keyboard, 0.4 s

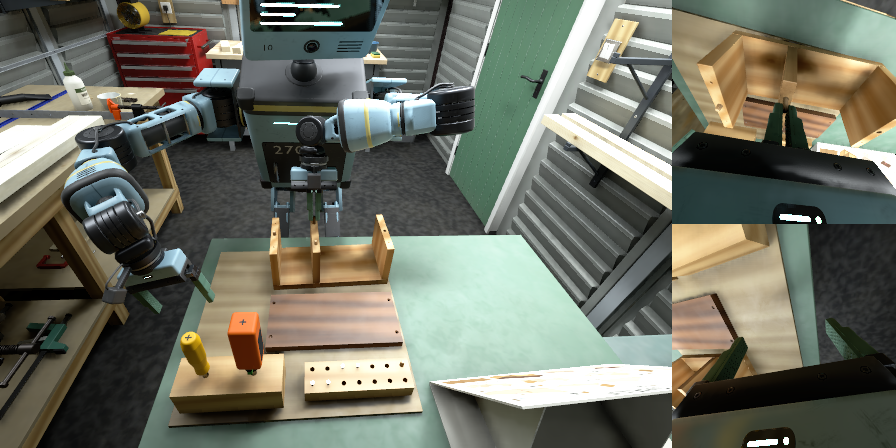R -296 555 416, 27 96 2, -96 27 -7, 110. L -34 496 651, 2 94 -35, 100 0 6, 6. Base. Camera 1461, 3 63 78, 100 -4 0

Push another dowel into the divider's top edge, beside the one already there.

L> f5 z13
